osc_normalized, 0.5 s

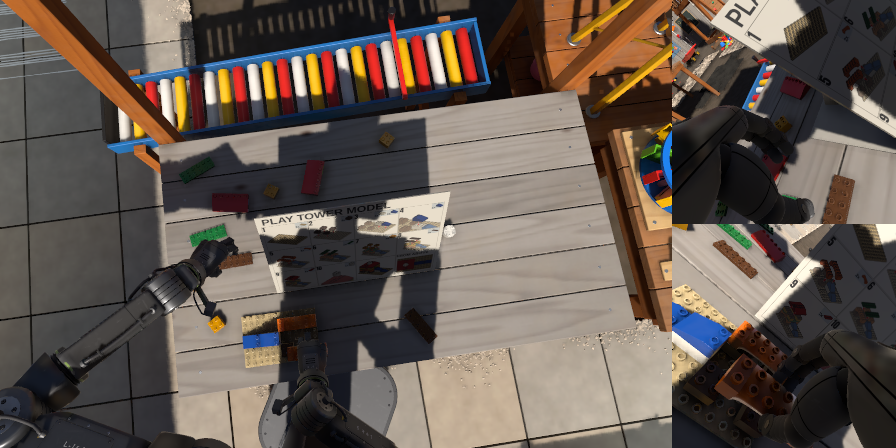R 239 147 842, 0 0 -100, 88 47 0, 27, tips 13 19 104, 20 58 105, 6 58 105, -8 35 48, -18 35 43. L 367 398 918, 0 -4 -100, -99 15 0, 42, tips 13 -12 104, 20 -66 105, 6 -67 105, -8 -34 55, -18 -33 50. Base. Camera 370 140 1933, 17 5 -98, 37 -93 1

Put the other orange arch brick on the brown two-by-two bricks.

[-0.024, 0.048, -0.137, -0.003, -0.001, 0.013, 0.70, 0.000, 0.000, 0.000, 0.000, 0.000, 0.000, 0.000, 0.000, 0.000, 0.000, 0.000, 0.000, 0.000, 0.000, 0.000, 0.001, -0.002, 0.002, 0.000, 0.000, 0.000, -0.05, 0.000, 0.000, 0.000, 0.000, 0.000, 0.000, 0.000, 0.000, 0.000, 0.000, 0.000, 0.000, 0.000, 0.000, 0.000, 0.000, 0.000, 0.000]
